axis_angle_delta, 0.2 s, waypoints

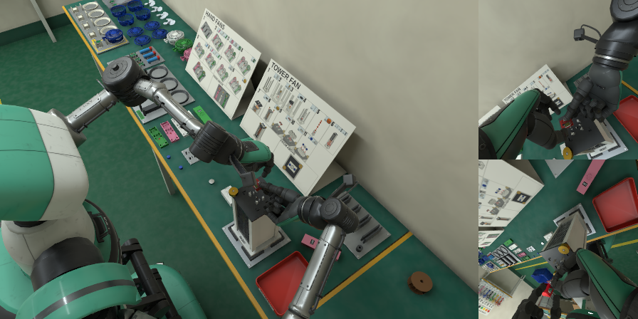R 489 -120 296, -30 96 1, 1 1 -100, 0, tips 15 41 125, 16 52 126, 6 44 64, -10 41 57, -21 40 52. L 480 -103 325, 0 0 -100, -100 -4 0, 17, tips 15 -24 124, 15 -70 125, 6 -43 74, -10 -40 66, -22 -39 60. Base. Camera 214 -474 985, 31 53 -79, 84 -55 -4

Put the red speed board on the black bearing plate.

right position: 0.0 0.0 0.0; thumb: 0.2 1.0 -0.3; index: 0.2 -1.0 -0.4; middle: 0.0 0.0 0.0; ring: 0.0 0.0 0.0; little: 0.0 0.0 0.0
left position: 0.0 0.0 -0.3; gripper: 2.0; thumb: 0.0 0.2 0.0; index: 0.0 -0.2 0.0; middle: 0.0 0.0 0.0; ring: 0.0 0.0 0.0; little: 0.0 0.0 0.0
base: 0.0 0.0 0.0
